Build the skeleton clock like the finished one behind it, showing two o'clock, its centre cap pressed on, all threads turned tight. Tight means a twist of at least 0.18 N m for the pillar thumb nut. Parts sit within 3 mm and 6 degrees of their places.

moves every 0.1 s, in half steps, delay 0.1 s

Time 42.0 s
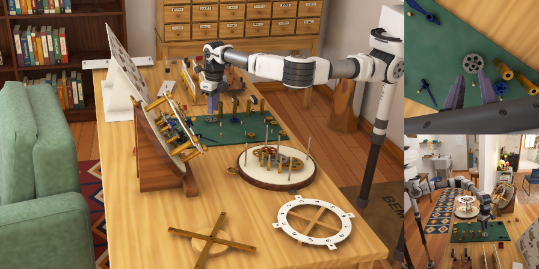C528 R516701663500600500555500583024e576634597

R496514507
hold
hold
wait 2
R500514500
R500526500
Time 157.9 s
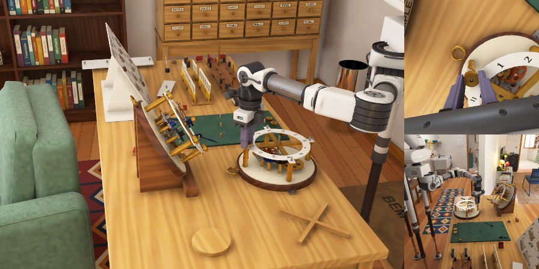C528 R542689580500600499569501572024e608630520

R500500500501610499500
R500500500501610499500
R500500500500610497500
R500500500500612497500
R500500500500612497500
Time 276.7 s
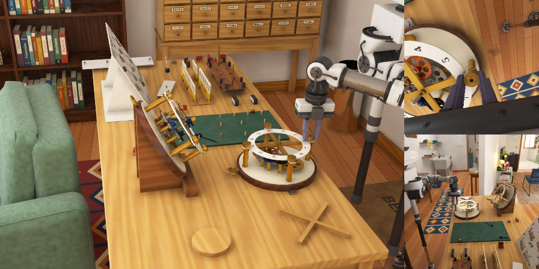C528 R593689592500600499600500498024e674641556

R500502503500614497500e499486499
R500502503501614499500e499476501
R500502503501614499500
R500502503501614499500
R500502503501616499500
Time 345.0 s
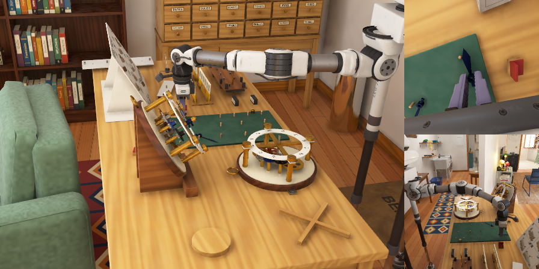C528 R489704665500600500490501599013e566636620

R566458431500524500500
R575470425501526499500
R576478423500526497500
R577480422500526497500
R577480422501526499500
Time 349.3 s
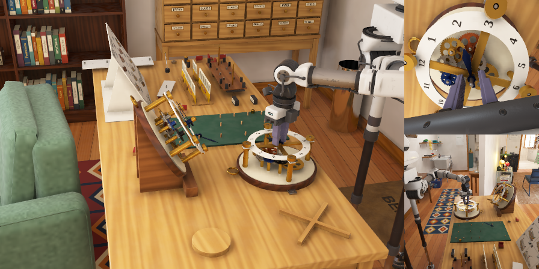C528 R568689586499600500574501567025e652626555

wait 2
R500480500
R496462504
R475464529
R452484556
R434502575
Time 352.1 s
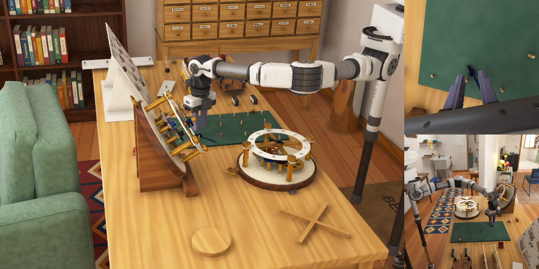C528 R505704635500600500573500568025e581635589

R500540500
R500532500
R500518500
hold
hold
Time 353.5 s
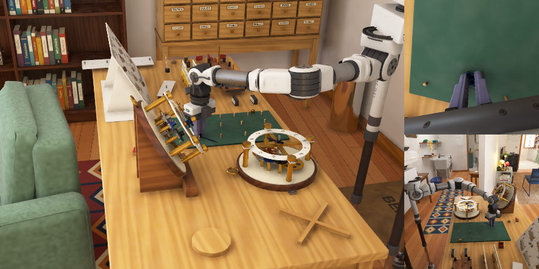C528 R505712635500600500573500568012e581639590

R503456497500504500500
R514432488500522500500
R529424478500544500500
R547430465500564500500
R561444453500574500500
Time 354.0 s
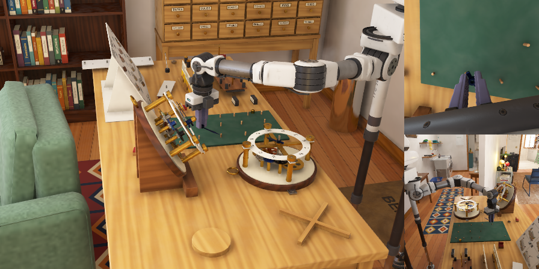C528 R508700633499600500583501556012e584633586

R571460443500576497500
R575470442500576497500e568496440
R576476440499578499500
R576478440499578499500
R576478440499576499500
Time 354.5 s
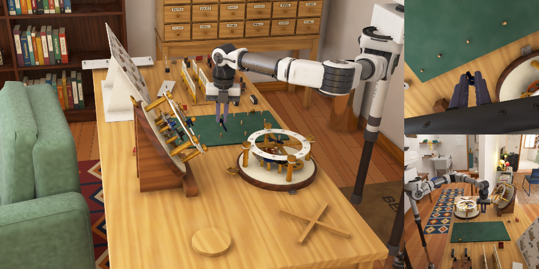C528 R525689619499600500600501492012e602629571

R576478440500576497500
R576478440501578499500
R576476440501578499500
R576476440500578500500
R576478440499576499500
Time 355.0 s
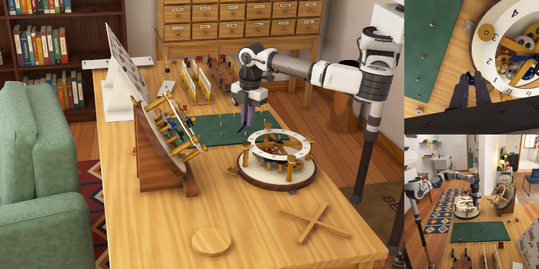C528 R545683604499600500572501430012e624628560

R576480440499576499500
R574482443499574499500
R564492450499566499500
R551504458500554497500
R531516474501532499500
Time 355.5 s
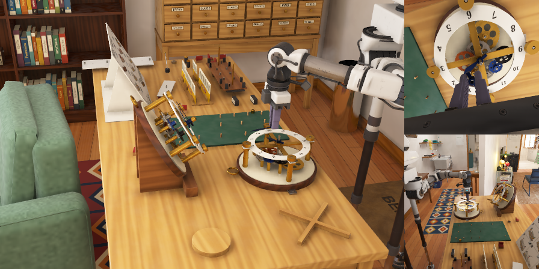C528 R565678590500600499515500401012e646631555

R514522488500514500500
R504518498
hold
hold
hold
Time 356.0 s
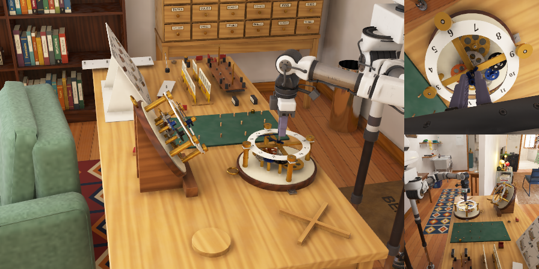C528 R569682586500600500500500400012e652634554

R497500500
R497504500500498500500
R497506500
R500510500
R500512500
R500516500
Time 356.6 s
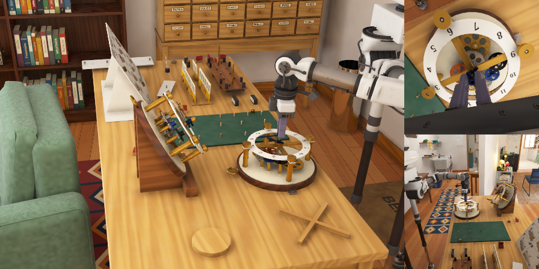C528 R569683586500600500501500400012e651634554

R500520500
R500520500
R500512500
R500504500
hold
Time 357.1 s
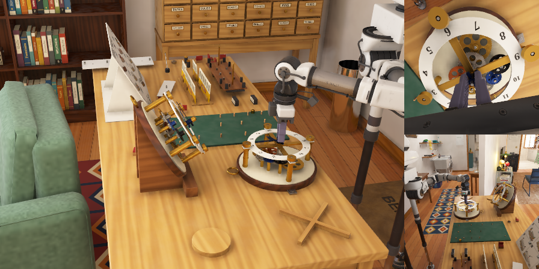C528 R568687586500600500501500400012e652636554

hold
R500502500500500500512
hold
hold
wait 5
R501476501
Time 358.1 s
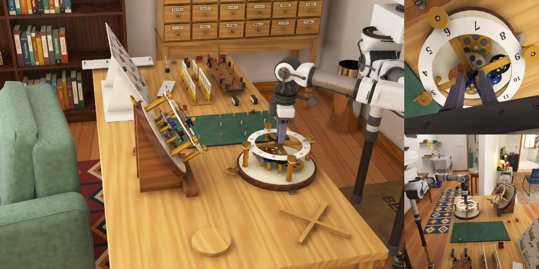C528 R568687586500600500501500400024e652637554

R500454508
R495450540
R490464574
R487488601
R488510611500498500500
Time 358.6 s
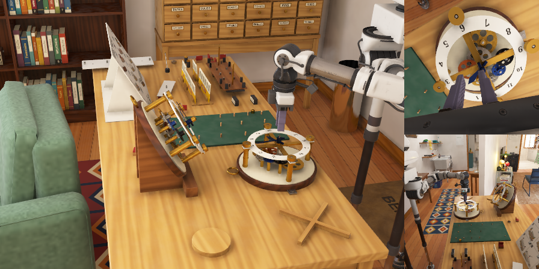C528 R567678596500600499501499400024e644631555

R488524616
R487526615
R487526615501498499500
R487526615
R487526615
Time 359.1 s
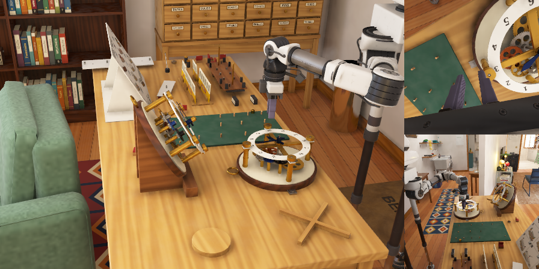C528 R564683623500600499502499400024e626630559

R487526615
R488526613501498501500
R488526613
R486526613
R486526613
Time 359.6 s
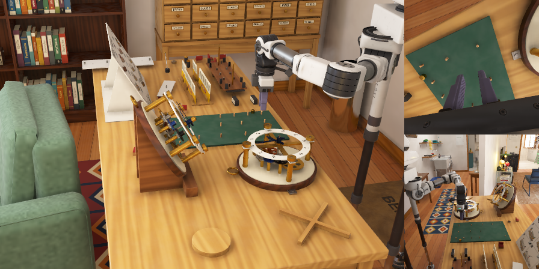C528 R560690652500600499503499400024e600630572

R488528611
R490530606501498501500
R491532588
R493534568
R495534540
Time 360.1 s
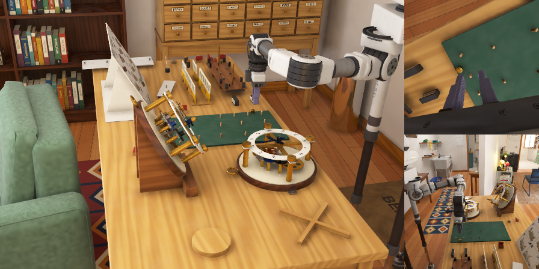C528 R557698680500600500504500400024e579632593

R498530517
R497518503
hold
hold
hold
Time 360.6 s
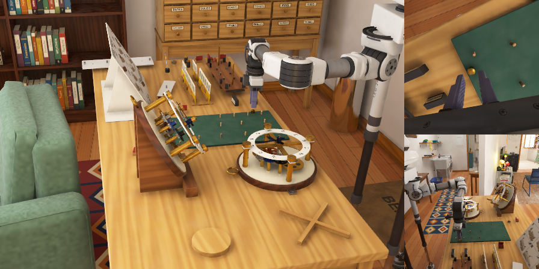C528 R556704685500600500504500400024e576635598

R500516500
R501532501
R501536501
R501528499
R500516500
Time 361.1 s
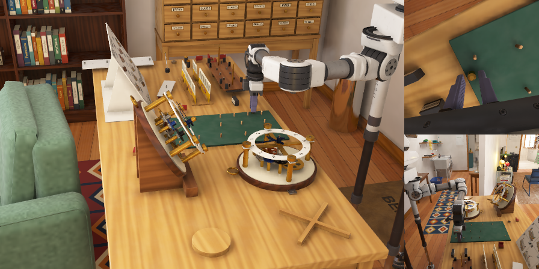C528 R556709685500600500504500400024e575638598

R500506500
hold
R500500500500500500475
hold
hold
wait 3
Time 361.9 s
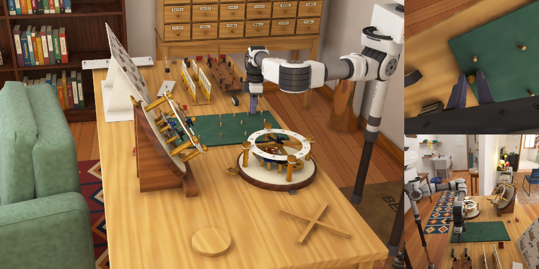C528 R556711685500600500504500400014e575639598

hold
hold
R500480497
R501458493e507482490
R502438474e519472471
R505432452e532472455
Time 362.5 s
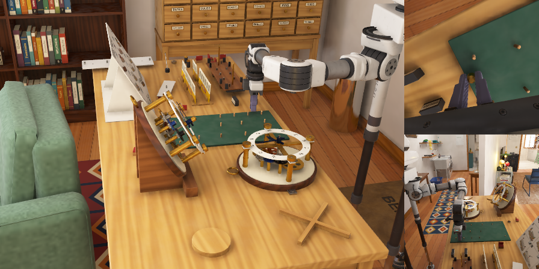C528 R556705684500600500504500400013e577635596

R508440425e551472432
R509454406
R509466398
R510472397499500499500
R512478395
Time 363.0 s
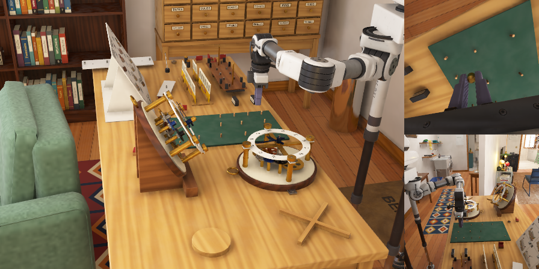C528 R558693665499600501504501400013e590630581

R510478394
R510476394
R510476394
R509476395
R509476395
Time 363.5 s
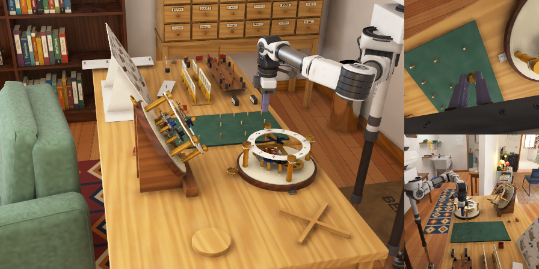C528 R562687638500600500504500400013e613629564

R510476394
R510476394
R510476394
R510476397500502500500
R510480399
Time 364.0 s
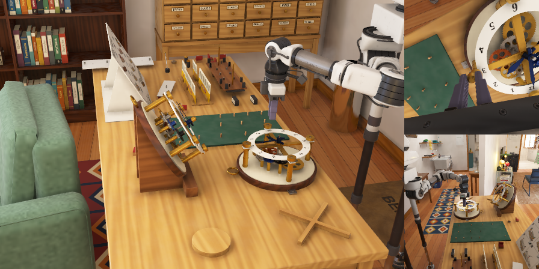C528 R565680611500600500504500400013e636629556

R508486405
R507494418
R506506436
R503516462
R502522483
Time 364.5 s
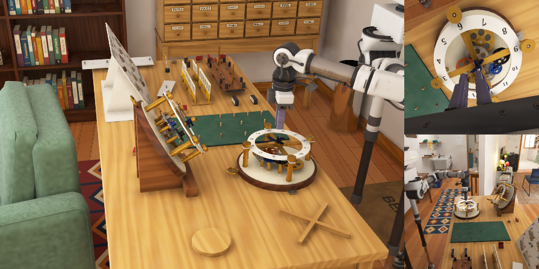C528 R567678587500600500503500400013e650632554

R500516497
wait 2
R500500500
hold
R500502500
R500504500
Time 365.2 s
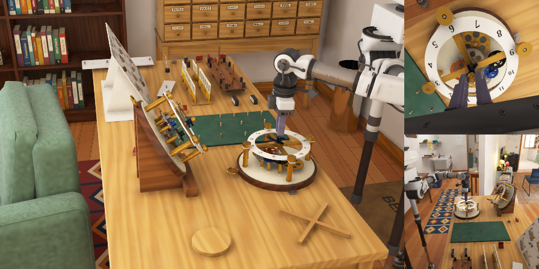C528 R567681586500600500503500400013e651633554

R500506500
R500508500
R500512500
R500512500
R500508500
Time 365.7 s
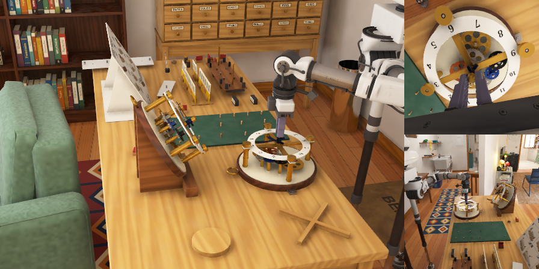C528 R567683586500600500503500400013e651634554

hold
hold
R500502500499500499510
R500502500499500499509
hold
hold
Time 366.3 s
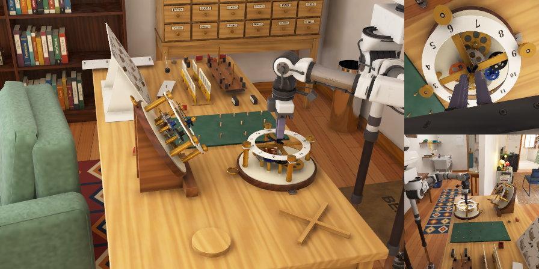C528 R567684586500600499503499400013e650634554

hold
hold
R500494500
R500482500
R500478500
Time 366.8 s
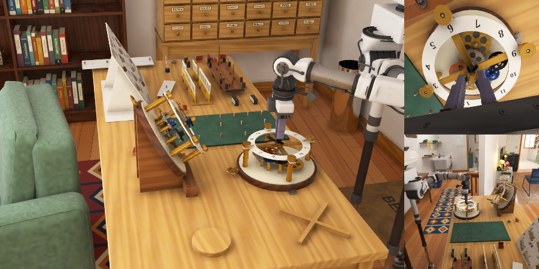C528 R567683586501600499503499400022e650634554

R500482500
R500490500
hold
hold
R500500500500500500477
hold
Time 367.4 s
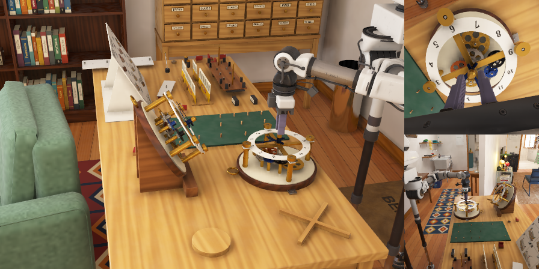C528 R567680586501600499503499400022e650632554

hold
hold
hold
hold
R500502500
R500504500
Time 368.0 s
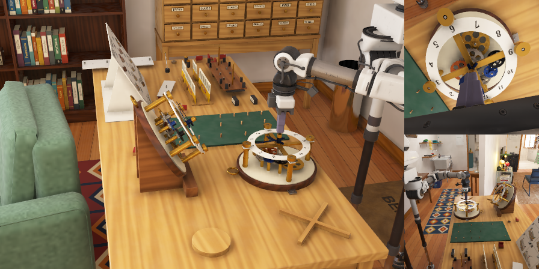C528 R567680586501600499503499400000e650632554

R500508500
R500510500
R500512500
R500514500
R500518500
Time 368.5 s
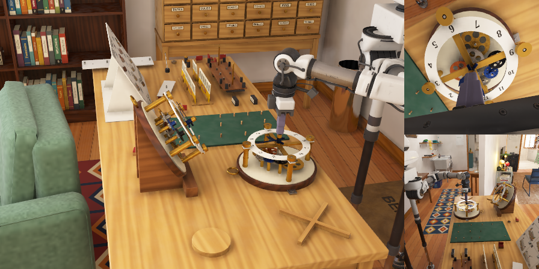C528 R567681586500600499503499400000e650633554

R500522500
R500526500
R500532500501500499500
R500536500
hold
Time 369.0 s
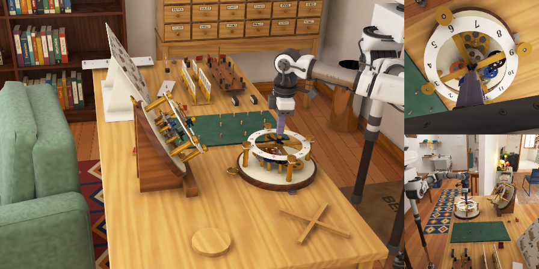C528 R567681586499600499504499400000e650633554

hold
R500528500
R500518500
R500506500
R500496500
R500494500
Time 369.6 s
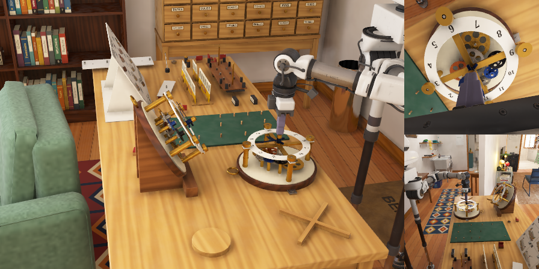C528 R567681586500600500503500400000e650633554

R500494500500500500523
hold
hold
hold
hold
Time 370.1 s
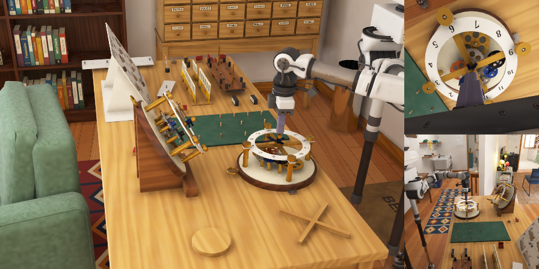C528 R567680586501600500503500400004e650632554

hold
R500502500
R500510500
R500516500
R500518500
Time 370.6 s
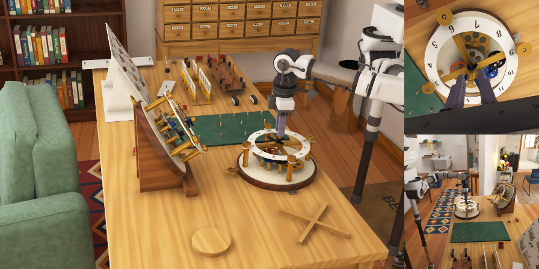C528 R567682586501600500503500400023e650632554

R500514500
R500508500
hold
hold
R500500500500500500477
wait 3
